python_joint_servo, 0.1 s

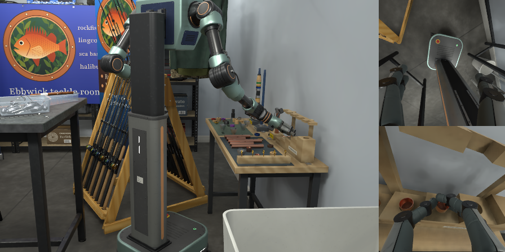R joints -22 26 81 132 43 -9, 360 -578 88, 49 -70 -52, -65 -69 32, 7, tips 0 -16 145, 12 -3 142, -12 19 147. L joints -46 0 126 12 -86 97, 145 191 114, -10 -20 -97, 15 -97 19, 126, tips 0 75 145, 12 -74 147, -12 -74 147. Torso joints 905. Base. Camera -1236 -1199 496, 75 62 -22, 64 -77 1
right.servo_j([-0.387, 0.456, 1.406, 2.312, 0.742, -0.161])
right.gripper.move(0.007)
right.move_thumb(0.000, -0.016, 0.145)
right.move_index(0.012, -0.003, 0.142)
right.move_middle(-0.012, 0.019, 0.147)
left.servo_j([-0.796, 0.008, 2.197, 0.210, -1.501, 1.695])
left.gripper.move(0.126)
left.move_thumb(0.000, 0.075, 0.145)
left.move_index(0.012, -0.074, 0.147)
left.move_middle(-0.012, -0.074, 0.147)
torso.move(0.905)
base.move(0.000, 0.000, 0.000)

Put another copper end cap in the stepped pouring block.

right.servo_j([-0.394, 0.461, 1.415, 2.321, 0.744, -0.160])
right.gripper.move(0.000)
right.move_thumb(0.000, -0.006, 0.140)
right.move_middle(-0.012, 0.003, 0.141)
left.servo_j([-0.796, 0.006, 2.198, 0.209, -1.501, 1.695])
